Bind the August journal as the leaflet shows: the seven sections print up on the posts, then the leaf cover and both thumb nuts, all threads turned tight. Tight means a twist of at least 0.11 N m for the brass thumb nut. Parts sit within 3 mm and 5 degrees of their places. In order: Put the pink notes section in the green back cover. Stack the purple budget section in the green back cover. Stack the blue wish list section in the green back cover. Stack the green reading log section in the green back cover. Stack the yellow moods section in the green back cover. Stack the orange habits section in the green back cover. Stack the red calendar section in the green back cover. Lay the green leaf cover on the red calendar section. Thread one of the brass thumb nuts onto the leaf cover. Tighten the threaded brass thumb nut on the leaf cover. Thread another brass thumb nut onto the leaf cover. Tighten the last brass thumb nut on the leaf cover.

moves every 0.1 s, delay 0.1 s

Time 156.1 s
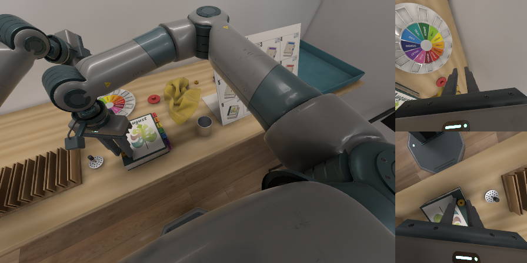C554 R437612311500600500400500500031e506540361 L412585389517573567481436574022e362569277 E473554

R501499500500429500500
R502499500500429500500
R501500499500429500500
R501499499500430500500
R501499499501430500500
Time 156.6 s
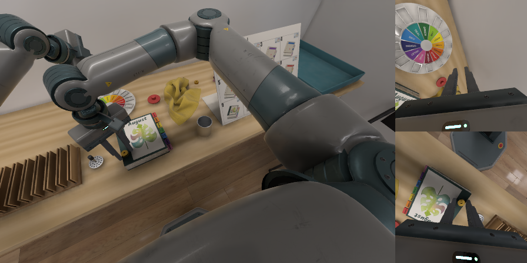C554 R438612311500600500446500416031e506541361 L412585389517573567481436574022e362569277 E473554

R501499500501433500500e500500500
R501499499501451500500
hold
R501499499500489500500
R501499500500497500470
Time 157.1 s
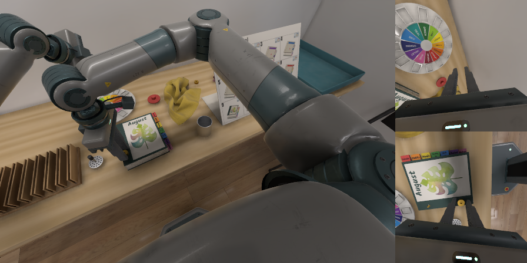C554 R437612311500600500523500403031e506541361 L412584389517573567481436574022e362569277 E473554

hold
hold
hold
R501499500500504500500
R501499500500522500500
R501499500500543500500
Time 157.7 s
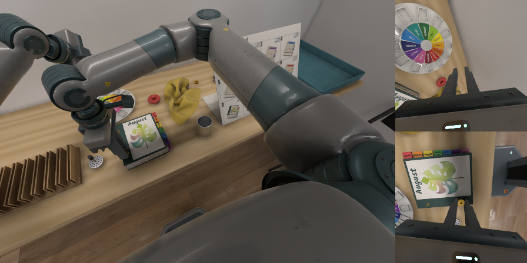C554 R437612311500600500524500403020e506541361 L412584389517573567481436574022e362569277 E473554

R501499500500559500500
R501500500500567500500
R501500500500569500500
R501500500500570500500
R501500500500571500500
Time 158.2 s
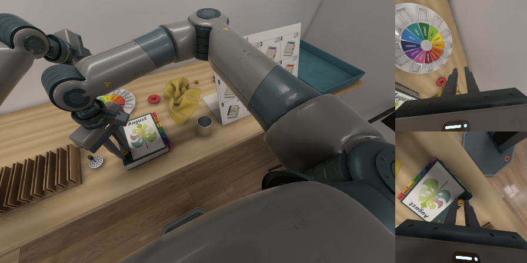C554 R437612311500600500451500413020e506541361 L412584389517573567481436574022e362569277 E473554

R501500500500571500500
R501500500500571500500e502496501
R501500500500570500500
R501500500500570500500
R501500500500571500500
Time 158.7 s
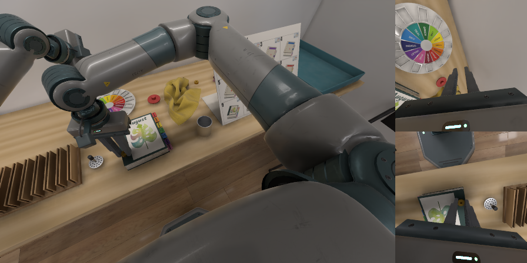C554 R437612311500600500400500493020e506540361 L412585389517573567481436574022e362569277 E473554

R501500500501571500500
R501500500501571500500
R501500500501570500500
R501500500500570501500
R501500500500571501500e501496500
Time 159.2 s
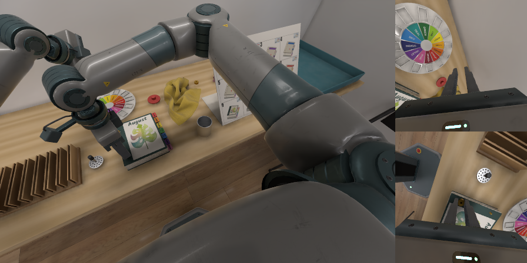C554 R437612311500600500440500580020e506539361 L412585389517573567481436574022e362569277 E473554

R501500500500571500500
R501500500501571500500
R501500500501570500500
R501500500501570500500
R501500500501571500500e501494500
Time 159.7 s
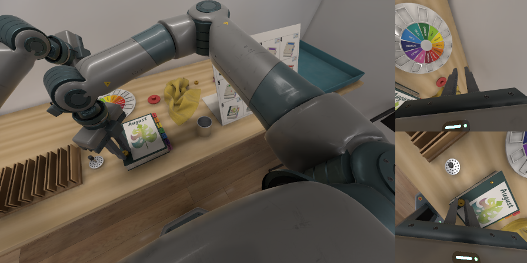C554 R437613311500600500535500594020e506537361 L412585389517573567481436574022e362569277 E473554

R501500500501571500500
R501500500501571500500
R501500500500570500500
R501500500500570500500
R501500500500571500500
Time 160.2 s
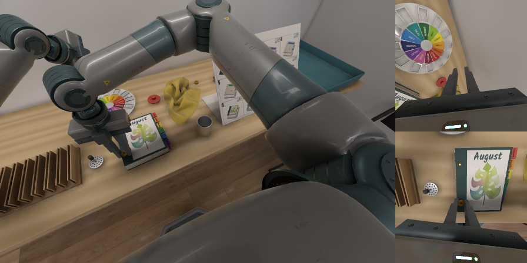C554 R437612311500600500598500522020e506534360 L412585389517573567481436574022e362569277 E473554

R501500500500567500500e500492499
R501500500500549500500
hold
hold
hold
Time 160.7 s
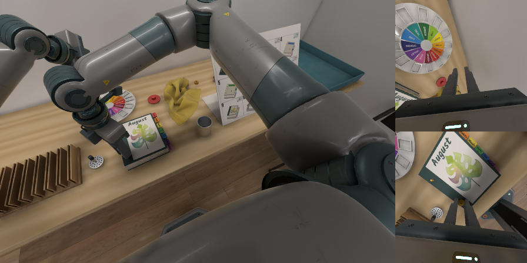C554 R437613311500600500584500445020e506532360 L412585389517573567481436574022e362569277 E473554

hold
hold
R502500500500478500512
R502500500500456500500
R501499499500439500500
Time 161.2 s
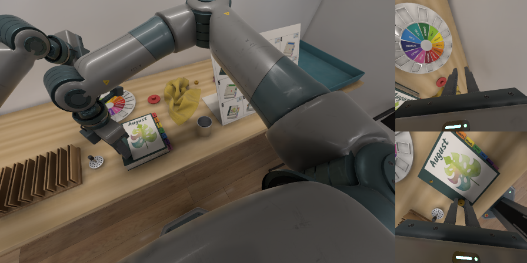C554 R437613311500600500585500447024e506532360 L412585389517573567481436574022e362569277 E473554

R501498499501433500500
R501498499501431500500
R501499499500430500500
R501499499500429500500
R501499500500429500500
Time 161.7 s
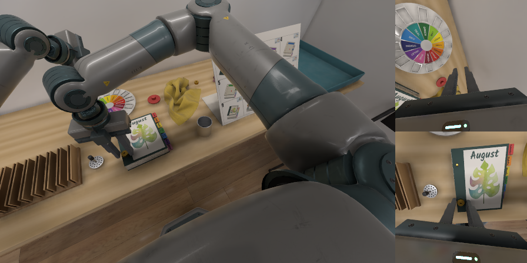C554 R438613311500600500594500535032e506535360 L412585389517573567481436574022e362569277 E473554

R501499500500429500500
R501499499500429500500
R501499499500430500500e501504501
R501499499500430500500
R501499500500430500500
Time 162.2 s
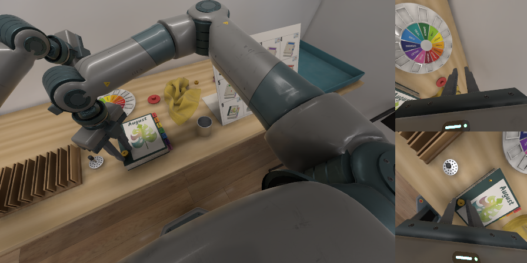C554 R438612311500600500521500598032e506537360 L412585389517573567481436574022e362569277 E473554

R501499500500429500500
R501499500500429500500
R501499499500429500500
R501499499500430500500
R501499499500430500500
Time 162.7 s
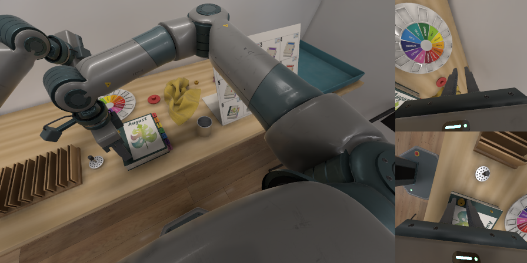C554 R438613311500600500430500571032e506539361 L412585389517573567481436574022e362569276 E473554

R501499500500430500500
R501499500500429500500e500503500
R501500500500429500500
R501500499500429500500
R501500499500430500500
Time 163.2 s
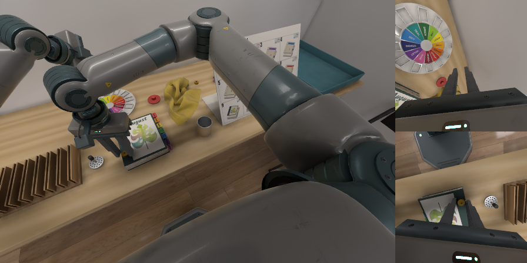C554 R438612311500600500402500480032e506541361 L412585389517573567481436574022e362569276 E473554

R501499499500430500500
R501499500501430500500
R501499500501429500500
R501499499501429500500
R501499499500433500500
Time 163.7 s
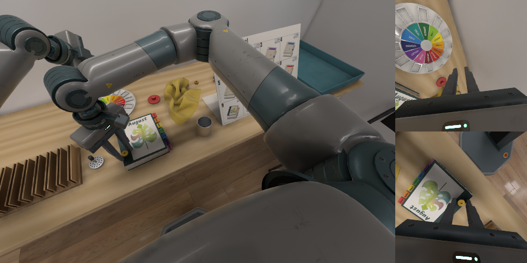C554 R438613311500600500463500407032e506542361 L412585389517573567481436574022e362569276 E473554

R501499499500451500500
hold
hold
R501499499500497500469
hold
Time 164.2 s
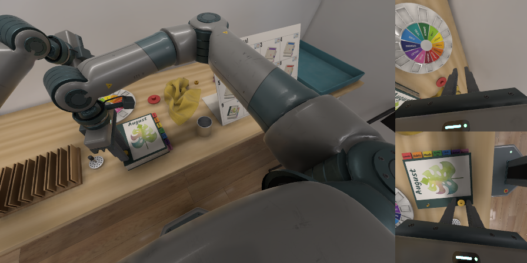C554 R438613311500600500525500403032e506543361 L412585389517573567481436575022e362569276 E473554

hold
hold
R501499500500504500500
R501499500500522500500e499497499
R501499500500543500500
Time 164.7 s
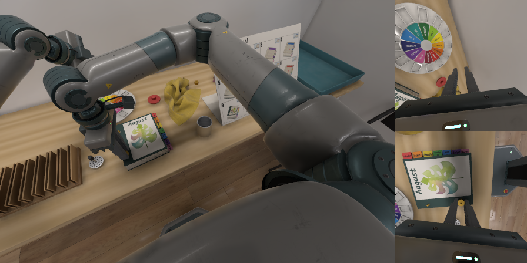C554 R438613311500600500523500403020e506543361 L412585389517573567481436574022e362569276 E473554

R501499500500559500500
R501499500500567500500
R501499500500570500500
R501499500500570500500
R501499500500570500500
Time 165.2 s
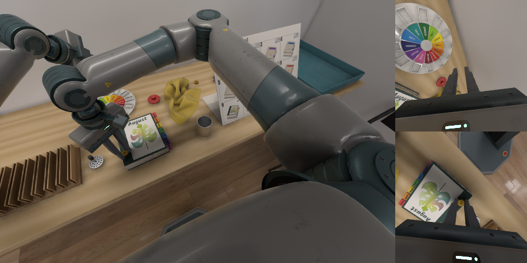C554 R438612311500600500443500418020e506542361 L412585389517573567481436574022e362569277 E473554

R501499500500571500500e502496501
R501499500500571500500
R501499500500571500500
R501500500501570500500
R501500500501570500500
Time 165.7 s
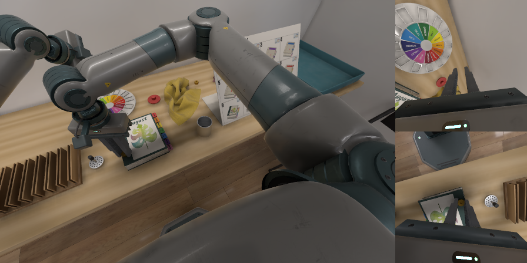C554 R437613311500600500400500503020e506540361 L412585389517573567481436574022e362569277 E473554

R501499500501571500500
R502499500500571500500
R502499500500571501500e500495499
R502499500500570500500
R502499500500570500500
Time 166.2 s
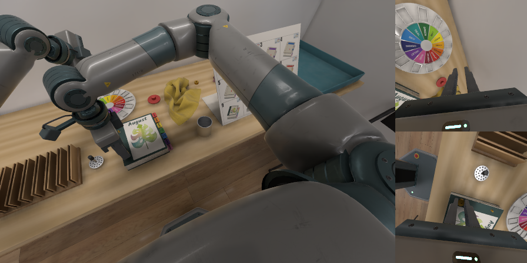C554 R437613311500600500448500586020e506539361 L412585389517573567481436575022e362569277 E473554

R502500500501571500500
R502499500501571500500
R502499499500571500500
R502499499500570500500
R502499499500570500500e501494500
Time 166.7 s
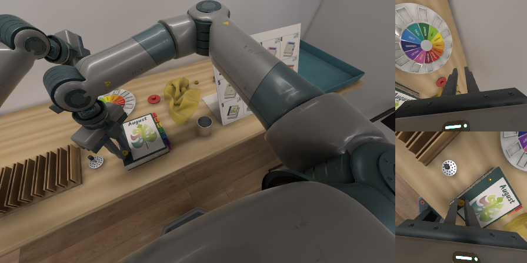C554 R437613311500600500544500590020e506537361 L412585389517573567481436574022e362569277 E473554

R502499499500571500500
R502499499500571500500
R502499499500571500500
R501499499500570500500
R501499499500570500500
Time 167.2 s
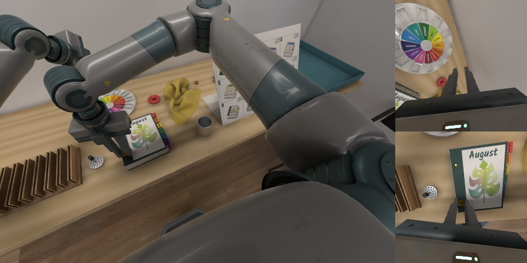C554 R438613311500600500599500512020e506535360 L412585389517573567481436574022e362569276 E473554

R501499499500567500500
R501499499500549500500e501495500
hold
R501499499500511500500
hold
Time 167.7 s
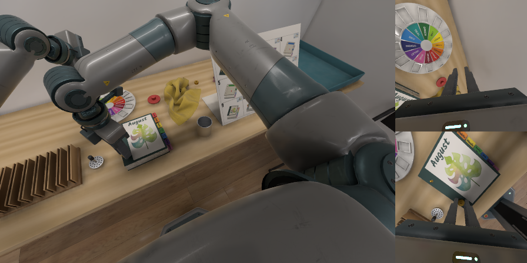C554 R438613311500600500583500444020e506533360 L412585389517573567481436574022e362569276 E473554

hold
hold
hold
R501499499500478500511
R501499499500456500500
R501500500500439500500
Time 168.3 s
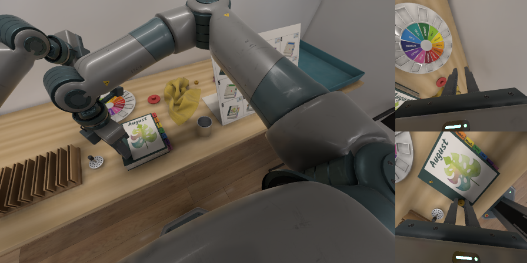C554 R438613311500600500585500447030e506533360 L412585389517573567481436575022e362569276 E473554

R501500500500432500500
R501500500500430500500
R501499500500430500500
R501499500500430500500
R501499499500430500500e501504501
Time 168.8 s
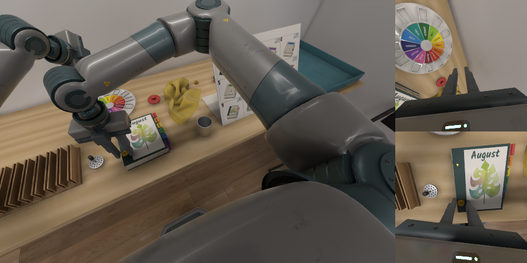C554 R438613311500600500594500535031e506536360 L412585389517573567481436574022e362569276 E473554

R501499499500429500500
R502499499500429500500
R501499499500429500500
R501500500500430500500
R501500500500430500500
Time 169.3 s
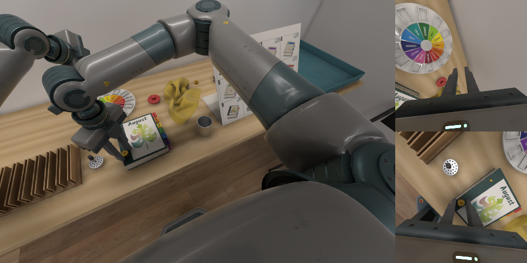C554 R438612311500600500531500595031e506537360 L412585389517573567481436574022e362569277 E473554

R501500500500430500500e501505501
R501499499500429500500
R501499499500429500500
R501499499500429500500
R501499500500430500500
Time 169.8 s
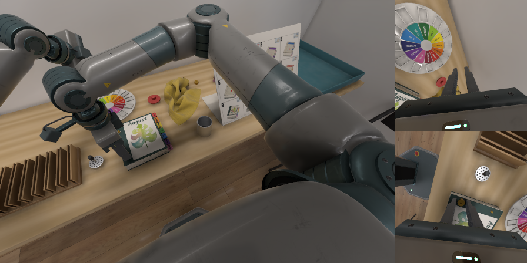C554 R438613311500600500430500571031e506539361 L412585389517573567481436574022e362569277 E473554

R501499500500430500500
R501499500500430500500e500503500
R501499499500429500500
R501499499500429500500
R501499499500429500500
